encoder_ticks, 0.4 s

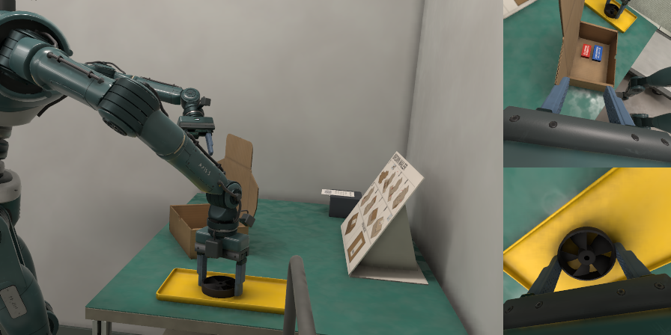R joints 64 62 -103 81 82 -52 -13, 420 -422 778, 1 0 -100, 58 -82 1, 82. L joints 79 29 -91 62 129 -65 -78, 566 76 991, -9 -70 -71, -99 11 1, 55. Torso joints 471. Base. Camera -43 -1393 1251, 47 86 -19, 88 -46 6
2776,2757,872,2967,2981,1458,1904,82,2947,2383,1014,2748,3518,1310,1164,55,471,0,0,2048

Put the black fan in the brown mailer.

2824,2798,891,3035,2975,1392,1900,72,2947,2383,1014,2747,3518,1310,1164,55,471,0,0,2048
